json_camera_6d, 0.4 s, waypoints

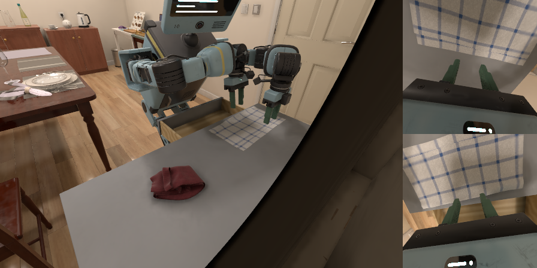R 160 -136 830, 11 89 44, -73 37 -58, 46. L 273 -63 732, -3 81 58, 73 -38 56, 46. Base. Camera 1253, 2 -81 -58
{"right": {"position": [0.160, -0.136, 0.830], "rotation": [0.677, 0.257, -0.690, -0.728, 0.372, -0.576], "gripper": 0.046}, "left": {"position": [0.273, -0.063, 0.732], "rotation": [-0.678, -0.445, 0.585, 0.735, -0.378, 0.564], "gripper": 0.046}, "base": [0.000, 0.000, 0.000]}

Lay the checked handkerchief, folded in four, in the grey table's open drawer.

{"right": {"position": [0.158, -0.085, 0.872], "rotation": [0.687, 0.245, -0.684, -0.715, 0.392, -0.578], "gripper": 0.046}, "left": {"position": [0.260, -0.019, 0.785], "rotation": [-0.665, -0.608, 0.434, 0.725, -0.383, 0.573], "gripper": 0.046}, "base": [0.000, 0.000, 0.000]}
